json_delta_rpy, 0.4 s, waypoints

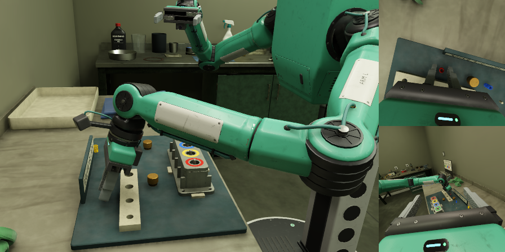R 496 -92 362, 32 94 -13, 95 -32 1, 110. L 694 325 37, 35 5 -94, 12 -99 0, 28. Camera 624 942 424, -16 -92 -36, -99 16 3

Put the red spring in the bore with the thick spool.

{"right": {"rotation": {"roll": 0.0, "pitch": -0.1, "yaw": 0.0}}, "left": {"position": {"x": 0.0, "y": -0.2, "z": -0.9}, "rotation": {"roll": 0.0, "pitch": -0.1, "yaw": 0.0}, "grip": 0.00}}
